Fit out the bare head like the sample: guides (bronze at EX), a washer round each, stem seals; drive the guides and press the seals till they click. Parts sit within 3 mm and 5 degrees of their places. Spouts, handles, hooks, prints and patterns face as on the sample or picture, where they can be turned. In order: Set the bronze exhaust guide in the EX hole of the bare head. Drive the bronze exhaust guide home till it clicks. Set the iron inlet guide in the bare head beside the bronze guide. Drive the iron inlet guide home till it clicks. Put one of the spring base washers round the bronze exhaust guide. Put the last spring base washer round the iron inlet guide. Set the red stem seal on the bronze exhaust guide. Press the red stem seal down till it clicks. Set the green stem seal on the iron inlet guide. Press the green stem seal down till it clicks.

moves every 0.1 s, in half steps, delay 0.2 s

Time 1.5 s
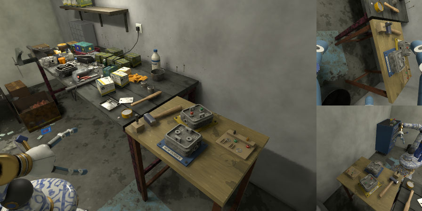C535 R417618352529561574592461497142t500418647i571541647m429541647e326590339

hold
R500496500
R500490500e500490500
R500482500e500480500
R500474500e500470500
R500464500e500464500
R500456500e500458500
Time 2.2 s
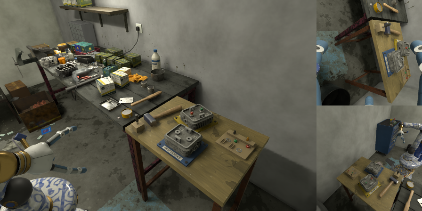C535 R417616352528561574592461497142t500418647i571541647m429541647e326588339

R500448500e502456500
R500446500e502456500
R500454500e500458500
R500460500e500458500
R500460500e500458500
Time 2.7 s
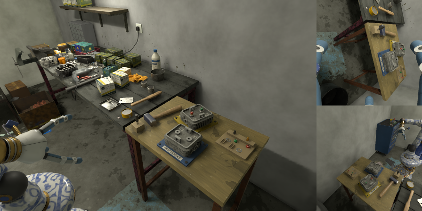C535 R417604352528561574592461497142t500418647i571541647m429541647e326577339

R500456500e500458500
R502456500e502458500
R502458500e500458500
R500458500e500458500
R500458500e498458500
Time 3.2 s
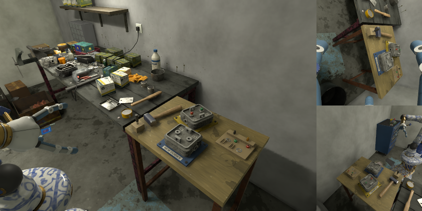C535 R417593352528561574592461497142t500418647i571541647m429541647e326566339

R500458500e500458500
R500460500e500458500
R500458500e500458500
R500458500e500458500
R500458500e500458500
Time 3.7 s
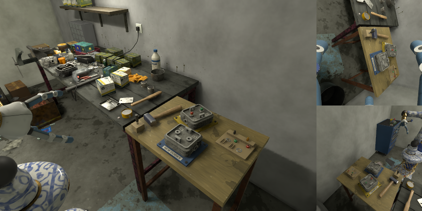C535 R417581352528561574592461497142t500418647i571541647m429541647e326555339

R500458500e500458500
R500458500e500458500
R500458500e500458500
R500460500e500458500
R500458500e500458500
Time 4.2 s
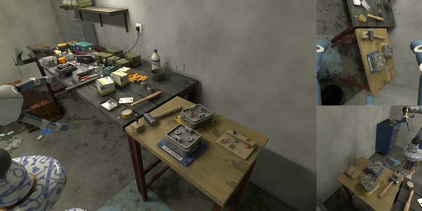C535 R417569352528561574592461497142t500418647i571541647m429541647e326543339

R500458500e500458500
R500458500e500458500
R500462500e500458500
R500466500e498458500
R500476500e498466498
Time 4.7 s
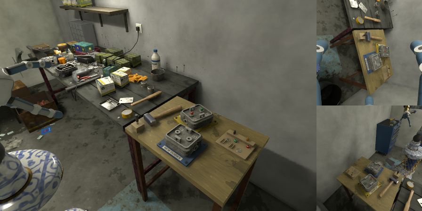C535 R417558352528561574592461497142t500418647i571541647m429541647e326532339

R500484500e500478498
hold
hold
hold
B502500500
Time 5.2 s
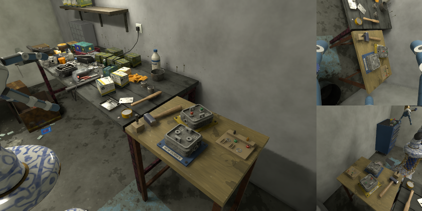C535 R417554352528561574592461497142t500418647i571541647m429541647e326525339

B506500500
B511499500
B517499500
B523499500
R502500502 B528499499
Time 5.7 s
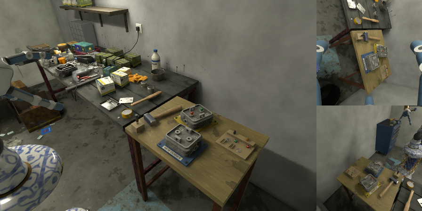C535 R420553353528561574592461497142t500418647i571541647m429541647e328525339

B533498499
B537498499
B541498500
B544498500
B547497499
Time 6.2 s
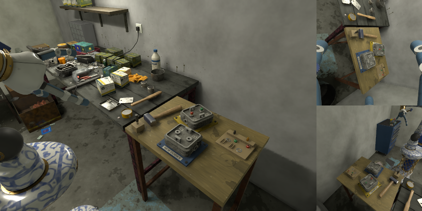C535 R437553357529561574592461497142t500418647i571541647m429541647e343525344

B549497499
B551497499
B553498499
B553498499
B552498500
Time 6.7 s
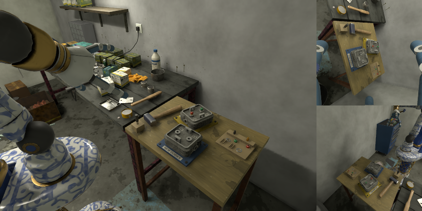C535 R462553364529561574592461496142t500418647i571541647m429541647e368525351

B551497500
B549497499
B547497499
B544498499
B541498499
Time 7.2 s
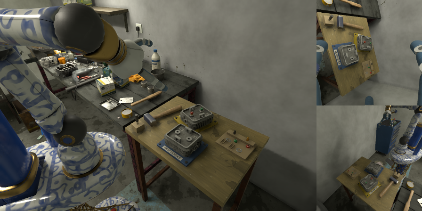C535 R488554372529561574592461496142t500418647i571541647m429541647e394525359

B536498499
B532498500
B527499500
B522499500
B516499500
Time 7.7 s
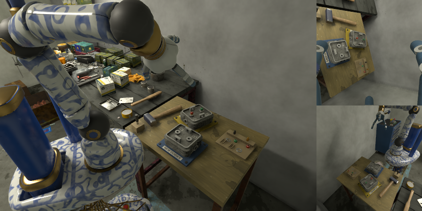C535 R507553377529561574592461496142t500418647i571541647m429541647e414525364

B510500500
B505500500
hold
hold
R511508504496500499500t500502500i499499500m501499500
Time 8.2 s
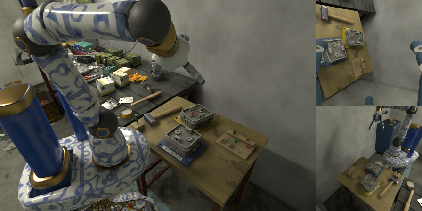C535 R513553379529561574592461496142t500418647i571541647m429541647e422525367

R522518510491502496500t500507500i494497500m506497500
R535528516484502493500t500512500i490494500m510494500
R544536520478504492500t500511500i490495500m510495500
R558544526474506491500t500509500i491495500m509495500
R564550527472506489500t500506500i491495500m509495500
